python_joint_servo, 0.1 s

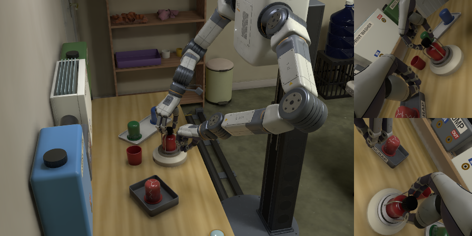R joints 28 25 -69 109 13 -68 39, 421 14 903, -1 -3 -100, 82 57 -2, 39, tips 15 19 124, 24 73 125, 6 74 125, -10 41 61, -21 39 56. L joints 33 68 -84 118 -7 -12 49, 392 178 914, 28 -16 -95, -52 81 -29, 0, tips 15 -41 124, 24 -50 125, 7 -50 125, -10 -41 60, -21 -41 54. Torso joints 857. Base. Camera 649 1356 1754, -16 -85 -51, -98 20 -2
right.servo_j([0.496, 0.429, -1.199, 1.909, 0.227, -1.186, 0.677])
right.gripper.move(0.039)
right.move_thumb(0.015, 0.019, 0.124)
right.move_index(0.024, 0.073, 0.125)
right.move_middle(0.006, 0.074, 0.125)
right.move_ring(-0.010, 0.041, 0.061)
right.move_little(-0.021, 0.039, 0.056)
left.servo_j([0.578, 1.193, -1.464, 2.065, -0.123, -0.210, 0.857])
left.gripper.move(0.000)
left.move_thumb(0.015, -0.041, 0.124)
left.move_index(0.024, -0.050, 0.125)
left.move_middle(0.007, -0.050, 0.125)
left.move_ring(-0.010, -0.041, 0.060)
left.move_little(-0.021, -0.041, 0.054)
torso.move(0.857)
base.move(0.000, 0.000, 0.000)

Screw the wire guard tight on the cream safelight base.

right.servo_j([0.669, 0.516, -1.306, 1.841, 0.656, -0.934, 0.198])
right.move_thumb(0.015, 0.020, 0.124)
right.move_middle(0.006, 0.075, 0.125)
right.move_ring(-0.010, 0.040, 0.066)
right.move_little(-0.021, 0.039, 0.059)
left.move_thumb(0.015, -0.044, 0.123)
left.move_index(0.023, -0.048, 0.124)
left.move_middle(0.006, -0.048, 0.124)
